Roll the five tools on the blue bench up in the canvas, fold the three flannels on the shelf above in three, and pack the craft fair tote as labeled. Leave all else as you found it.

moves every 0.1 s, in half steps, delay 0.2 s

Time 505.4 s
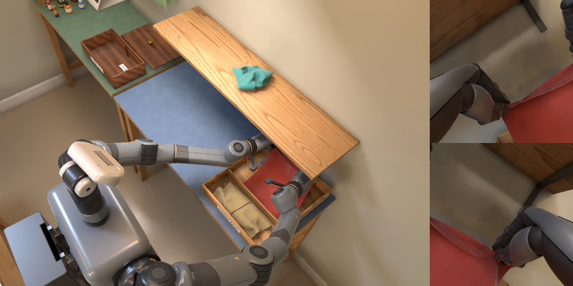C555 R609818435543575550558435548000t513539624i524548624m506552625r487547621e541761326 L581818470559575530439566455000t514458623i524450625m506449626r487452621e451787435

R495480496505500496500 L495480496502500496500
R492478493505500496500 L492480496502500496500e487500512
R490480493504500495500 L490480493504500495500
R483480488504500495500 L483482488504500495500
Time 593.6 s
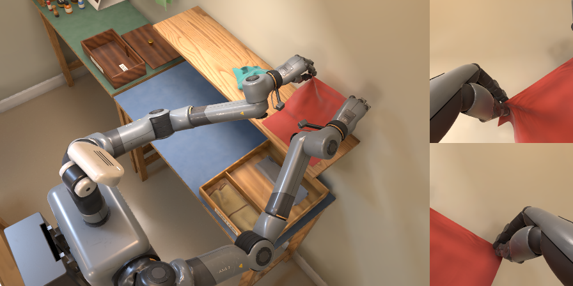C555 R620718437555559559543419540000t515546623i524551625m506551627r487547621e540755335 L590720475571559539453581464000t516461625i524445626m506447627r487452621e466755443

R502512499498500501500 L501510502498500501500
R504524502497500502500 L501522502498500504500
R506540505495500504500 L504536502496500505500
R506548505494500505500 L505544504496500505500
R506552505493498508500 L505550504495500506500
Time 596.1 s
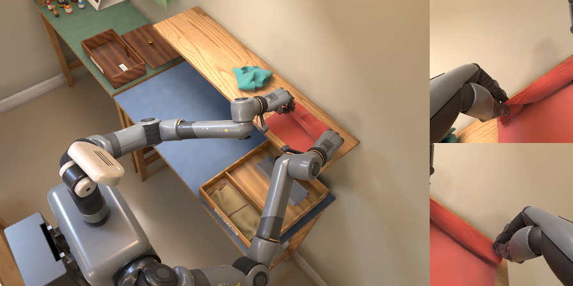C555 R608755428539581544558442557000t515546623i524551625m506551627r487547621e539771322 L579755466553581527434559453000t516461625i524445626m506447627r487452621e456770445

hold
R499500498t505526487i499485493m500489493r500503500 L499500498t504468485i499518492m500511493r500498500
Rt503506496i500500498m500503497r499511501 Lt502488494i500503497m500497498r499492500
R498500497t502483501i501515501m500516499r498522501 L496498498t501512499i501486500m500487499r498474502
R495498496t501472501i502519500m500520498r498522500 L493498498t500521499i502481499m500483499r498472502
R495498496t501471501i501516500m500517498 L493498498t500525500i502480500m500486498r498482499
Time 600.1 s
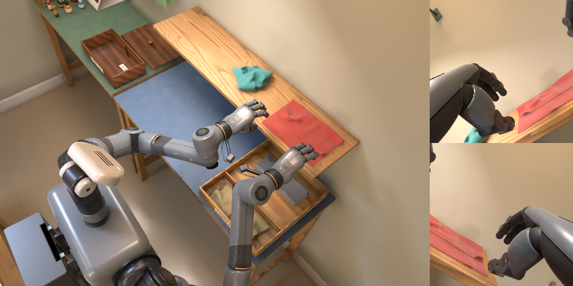C555 R581749408563561549548421537040t517518624i526575625m506575624r485575621e525792305 L550748447563561549452579462040t517482623i526425625m506425625r485425621e438785446

R498534497512500486500 L496532498511502484500
R498534497511500484500 L496532498512504486500
R498534497511500484500 L497532500512504486500
R499532498514500485500 L499534498511502484500
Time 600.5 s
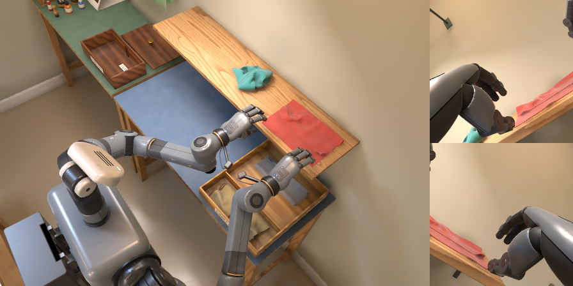C555 R580755408569549553539413530040t517518624i526575625m506575624r485575621e516800301 L549755446570549552461587470040t517482623i526425625m506425625r485425621e429790445

R503528500512500486500 L503534500511502484500
R505530504509500488500 L506530501510502487500
R506526505507500490500 L508526504507500490500
R508526507506500491500 L509524506506500491500
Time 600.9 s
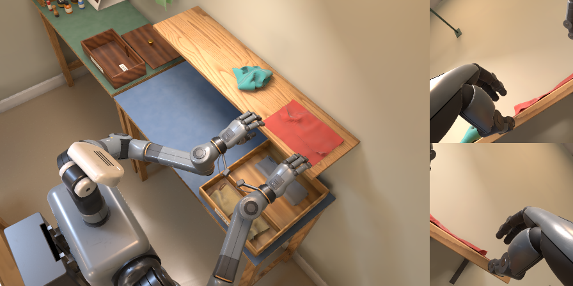C555 R581761408574537557529407522040t517518624i526575625m506575624r485575621e505806303 L549761446575536555471593479040t517482623i526425625m506425625r485425621e425793443

R509522506507498492500 L509520506505502494500
R508518504505498494500 L508518504504502495500
R504512502e505498494 L506510501502500496500
R501504502502500499500 L503506500
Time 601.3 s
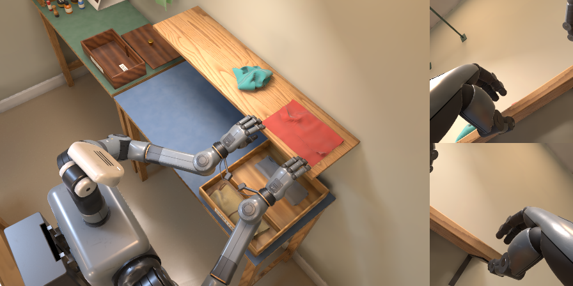C555 R582766409575530559524405518040t517518624i526575625m506575624r485575621e503807303 L551766448577529556476596483040t517482623i526425625m506425625r485425621e425793443

hold
hold
R500500500
hold
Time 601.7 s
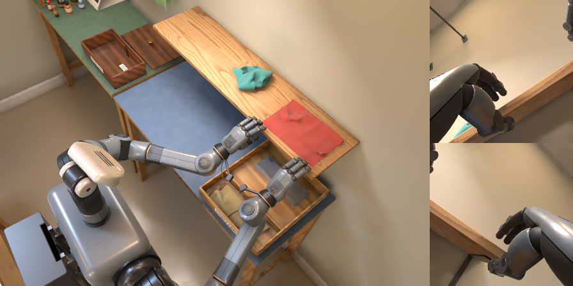C555 R583767410576528559522404517040t517518624i526575625m506575624r485575621e503807303 L552767448578528556478596483040t517482623i526425625m506425625r485425621e425793443

hold
R505500504 L505500504
R510500507 L509500508
R517500512 L516500511e512490506
R522500516 L521502514
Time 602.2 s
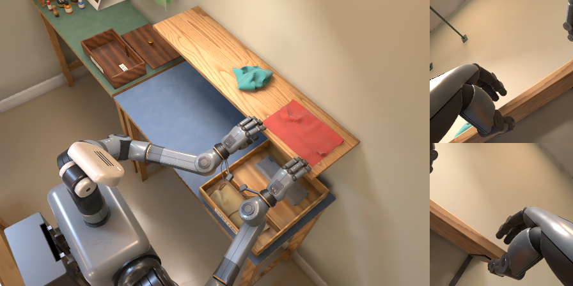C555 R584767410576528559523404517040t517518624i526575625m506575624r485575621e505807304 L553767448578528556478596483040t517482623i526425625m506425625r485425621e426793443

R525502516 L522502516
R524502515 L519502515
R520502513 L516504515
R517502512 L514504512
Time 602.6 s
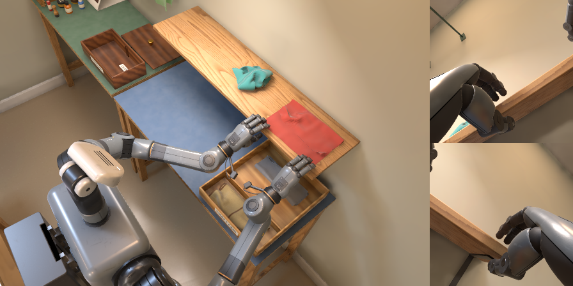C555 R588767413576528559523404517040t517518624i526575625m506575624r485575621e508805305 L556767451578528556478596483040t517482623i526425625m506425625r485425621e429791444

R512506509 L510504507
R506506505 L505506504
R501508502 L503508500
R500506500 L500508500
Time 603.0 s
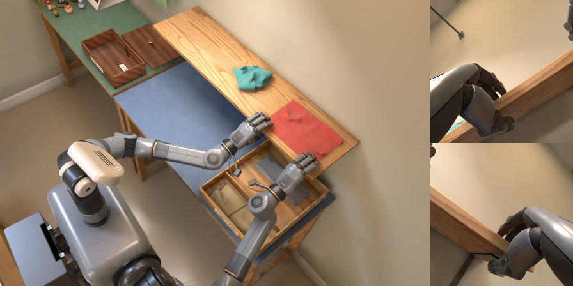C555 R592768415576528559522404517040t517518624i526575625m506575624r485575621e512802307 L559768454578528556478596483040t517482623i526425625m506425625r485425621e431790444

R502506499 L500506500
R503506500 L501506502
hold
R500502500 L501504502
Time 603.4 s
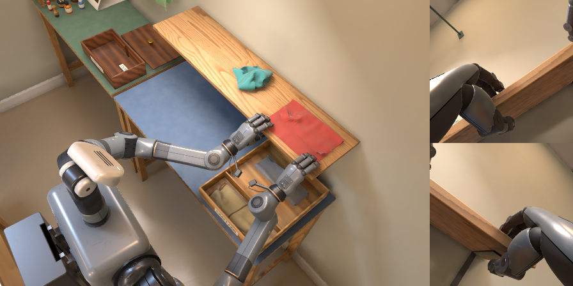C555 R592770416576528559523404517040t517518624i526575625m506575624r485575621e513802306 L560770454578528556478596483040t517482623i526425625m506425625r485425621e431790444

R500502500i500499499
L500502500m500501500
Rm500499500
Li500501499m500502500
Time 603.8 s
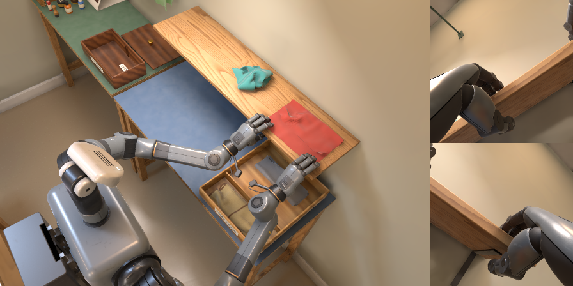C555 R592770416576528559522404517041t517518624i526576625m506576625r485575621e513802306 L560770454578528556478596483041t517482623i526424625m506424625r485425621e431790444

hold
Li500502499
R500502500
R498504497m500498500 L499502498i500502500m500503499
R494504495i500498500 L495502496
R490504493 L492502493
R487502490 L490502493
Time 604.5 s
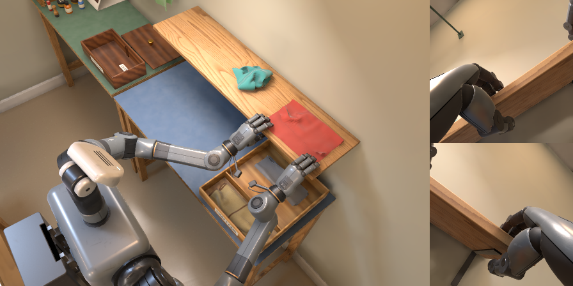C555 R592770415576528559522404517041t517518624i526576624m506576625r485575621e513802306 L560770454578528556478596483041t517482623i526424624m506424625r485425621e431790444

R486502488m500497499 L487502490
R486502488i500497500 L487500490i500503500m500504499
R486502488500500500500i500497500m500497499 L487502490
R486504488m500496499 L487502490m500504500
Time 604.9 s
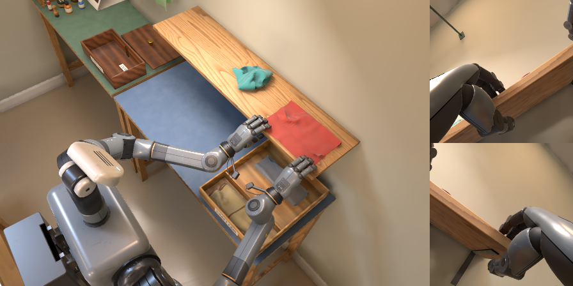C555 R588770413576528559522404517041t517518624i526576625m506576625r485575621e510804304 L557770452578528556478596483041t517482623i526424624m506424624r485425621e429792443

R486504488i500497500 L488502491
R487504490i500496500 L488502491
R487502490 L488502491
R488504491 L491502492
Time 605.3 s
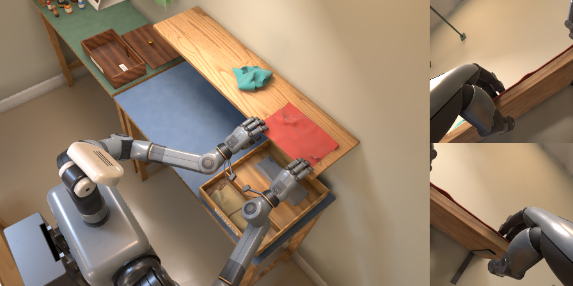C555 R585770410576528559522404517040t517518624i526576625m506576625r485575621e507805301 L554770450578528556478596484040t517482623i526425625m506425625r485425621e427792443

R494504495 Lm500504499
R498504497 L499502498
L500502500
Ri500496499 Li500502500
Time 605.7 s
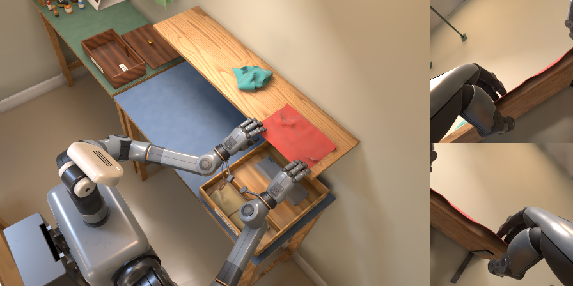C555 R584770409576528559522404517040t517518624i526575625m506575624r485575621e506806300 L553770449578528556478596483040t517482623i526425625m506425625r485425621e426793443

hold
Lm500504498
hold
Rt500505500i500498500m500494500r500495500 Lt500495500i499506500m500502499r500504500
R501502502i500499500m500495500 L500500500m500500501
R500500500t500505500m500499500r500495500 L500498500r500504500
R502498499t500505500r500495500 L501496502t500496500i499507499m500499500r500504500
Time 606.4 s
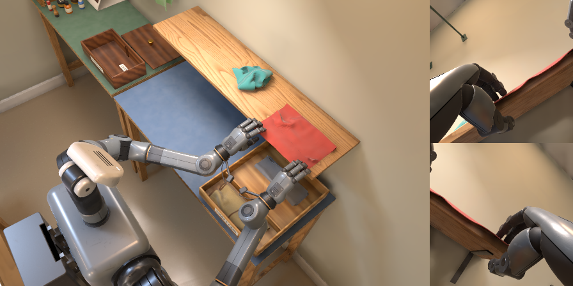C555 R583770409576528559522404517037t517520624i526575625m506575625r485573621e506806300 L553770448578528556478596484037t517480623i526426625m506425624r485427621e426793443

R503496500r500495500 L501494502i499508499r500504500
R500492500t500504500r500500499e492504509 L500492500t500497500r500504500
R500490500t500504500r500501500e492504509 L499492498t500496500i499506500r500504500
R500492500t500504500e495502506 L499492498i499506500r500504500
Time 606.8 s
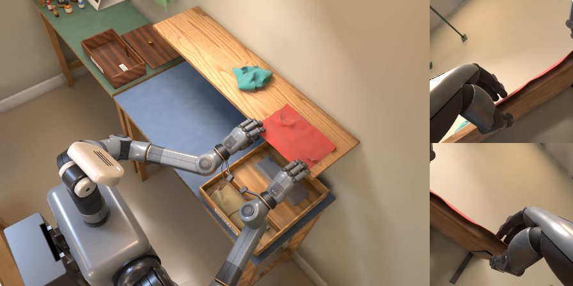C555 R584769409576528559522404517031t517526624i526574625m506574625r486568621e505806301 L553769448578528556478596483030t517475623i526431625m506425624r486432621e426793443

R500490500t500504500m500501500 L500490500t500497500i499506500r500504500
R499490498t499504500 L500490500t500497500i499507499r500504500
R497490500t499504500 L499490498t500496500i499506499r500504500e500494507
R497492500t500504500 L497490500i499506500r500504500
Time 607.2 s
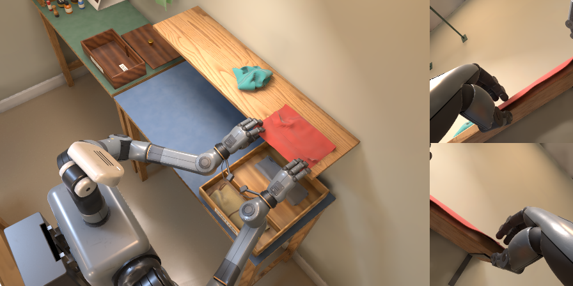C555 R583767409576528559522404517026t517531624i526574625m506575625r485570621e504807303 L553767448578528556478596483022t517471624i525439625m506425624r486437621e426793443

R499492498t500504500 L497490500t500496500r500504500
R500494500t500504500 Lt500496500i500505500r500504500
R500494500t500504500 L499496498i499506500r500504500
Rt500504500 L500496500t499496500i499506499r500504500
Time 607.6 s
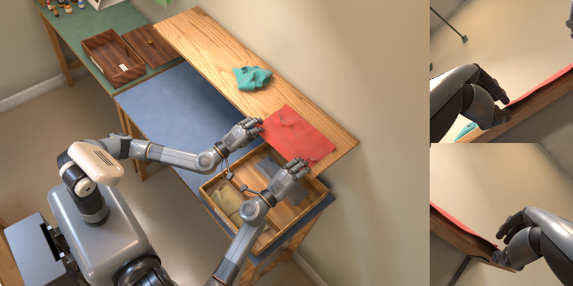C555 R583766409576528559522404517022t517536624i526574625m506575625r485570621e503807304 L552765448578528556478596483015t517466624i524445625m506425624r486442621e426792444

Rt500504500 L500498500t499496500i499506499r500504500
Rt500504500 Lt500496500r500504500
Rt500505500 Lt501494499r500505500
Rt500505500 Lt501494499r500505500
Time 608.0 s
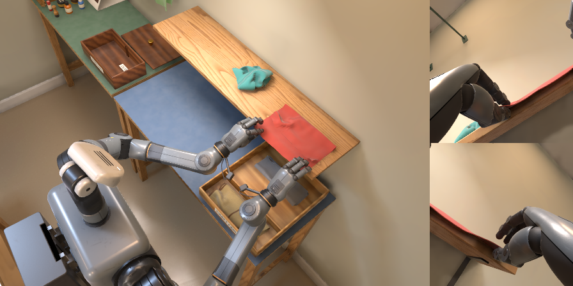C555 R583765409576528559522404517018t517540624i526574625m506575625r485570621e503807304 L552764448578528556478596483011t516465624i524450625m506425624r487446621e426792444

Ri500498500m500499500r500499500 Lt501494499r500504500
Rt501512495i499492499m500495499r500498499 Lt502489496i499507497m500503499r499493500
Rt503522489i499486497m500491498r500496499 Lt503477491i499515494m500506499r499493500
Rt505530483i499482495m500489497r500495499 Lt505467484i498521490m500509498
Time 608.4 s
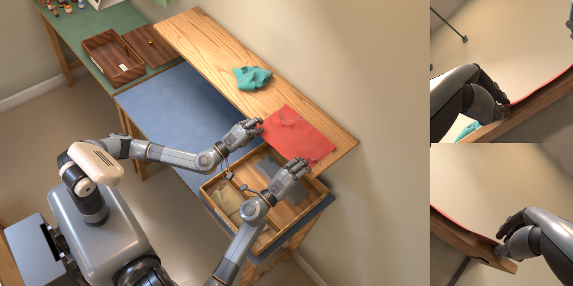C555 R583765409576528559522404517013t517544624i526573625m506574625r485569621e503807304 L552764448578528556478596483009t516463624i524448625m506425624r487451621e426792444

Rt504521488
Rr500497499 Li498522490m500505499
Rt504517490r500497500 Lt507478489i498521490r500501500
Ri499486496
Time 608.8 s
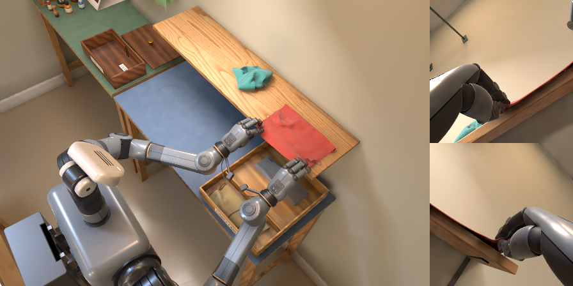C555 R583765409576528559522404517000t517557618i525567624m506568623r486564620e503807304 L552765448578528556478596483000t513451620i524450625m506433622r487444621e426792444

Lt508479489m500502499r500502500
R499500498r500502501
Rr500504501
Lm500502500
Rr500501500
R502498499r500498499
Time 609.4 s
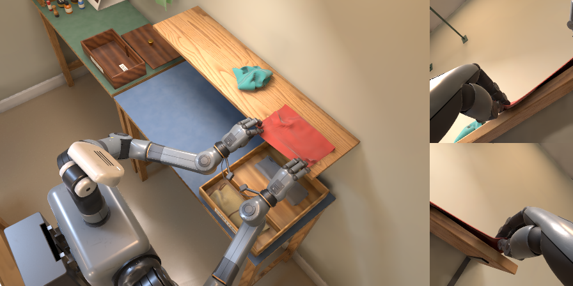C555 R583765409576528559522404517000t517558618i525567624m506569624r486564621e503807304 L552765448578528556478596483000t512450619i524451624m506434622r487446621e426792444

Rr500497499
R499492498498500501500 L497492500
R495482496 L496482498500500503500
R492470493498498504500r500501500 L492470496498500504500
R492462493496498505500 L491460494496500505500
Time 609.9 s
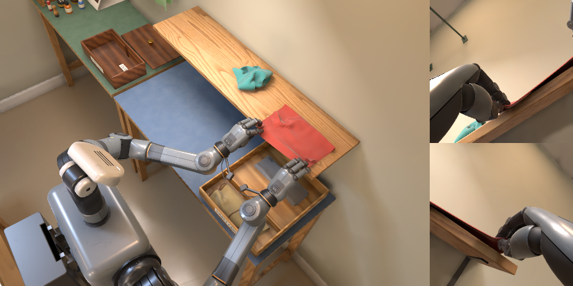C555 R583764408576529559523404518000t517558618i525567624m506569624r486563620e502807304 L552764448578528556478596483000t512450620i524451624m506435623r487446621e426792444

R490456493495498506500 L489454496495500506500
R491456492495498506500r500499500 L489452496495502506500
R491454492495498506500r500498500 L490450493495500506500e511486512
R491452492495498506500 L488448494495500506500
